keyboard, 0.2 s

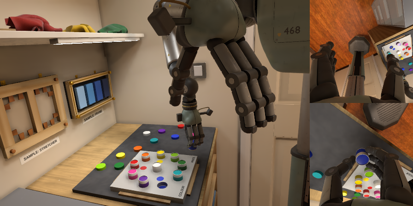R 118 408 822, 1 100 0, 27 -1 -96, 30, tips 0 -22 145, 23 19 146, 0 25 147, -23 18 146. L 72 93 302, 0 100 0, -60 0 80, 126, tips 0 76 145, 23 -74 147, 0 -74 147, -23 -74 147. Base. Camera 1357, -3 27 96, 100 9 0

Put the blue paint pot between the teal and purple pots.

R> a25 r12 s37 x15 thumb 0 -2 0 index 0 1 0 middle 0 1 0 ring 0 1 1
